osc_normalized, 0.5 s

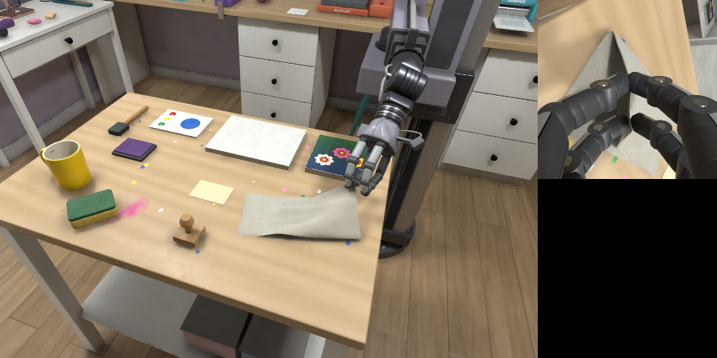R 70 725 838, 18 75 -64, 35 56 75, 0, tips 18 -4 148, 18 6 149, -18 9 148, -18 -6 148. Camera 72 1314 1340, 24 -71 -66, -94 -33 1

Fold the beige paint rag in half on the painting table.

[-0.057, -0.105, -0.253, -0.356, 0.160, -0.054, 1.00, 0.000, 0.000, 0.000, 0.000, 0.000, 0.000, 0.000, 0.000, 0.000, 0.000, 0.000, 0.000]
